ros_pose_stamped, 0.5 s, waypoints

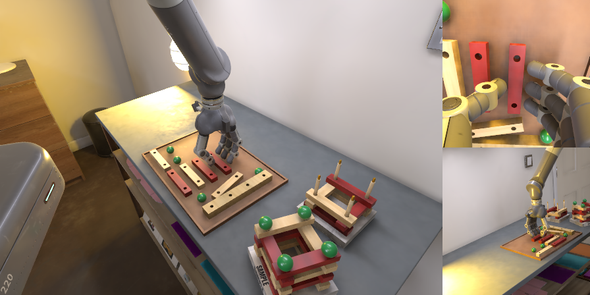R 448 413 41, 0 0 -100, 91 41 0, 25, tips 0 -26 176, 30 23 178, 0 23 178, -30 23 179. Base. Camera 366 -195 531, 12 79 -60, 98 -20 -6
pose: {position: {x: 0.4477, y: 0.4135, z: 0.0411}, orientation: {x: 0.543, y: 0.840, z: -0.001, w: 0.001}}
gripper: {position: 0.0252}
thumb: {thumb_x: 0.0000, thumb_y: -0.0258, thumb_z: 0.1764}
index: {index_x: 0.0303, index_y: 0.0230, index_z: 0.1778}
middle: {middle_x: 0.0000, middle_y: 0.0227, middle_z: 0.1778}
ring: {ring_x: -0.0303, ring_y: 0.0234, ring_z: 0.1786}
base: {forward: 0.0000, left: 0.0000, turn_left: 0.000}

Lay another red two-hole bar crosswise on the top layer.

pose: {position: {x: 0.4477, y: 0.4135, z: 0.0291}, orientation: {x: 0.543, y: 0.840, z: 0.001, w: 0.001}}
gripper: {position: 0.0225}
thumb: {thumb_x: 0.0000, thumb_y: -0.0227, thumb_z: 0.1759}
index: {index_x: 0.0303, index_y: 0.0215, index_z: 0.1778}
middle: {middle_x: 0.0000, middle_y: 0.0206, middle_z: 0.1778}
ring: {ring_x: -0.0303, ring_y: 0.0205, ring_z: 0.1781}
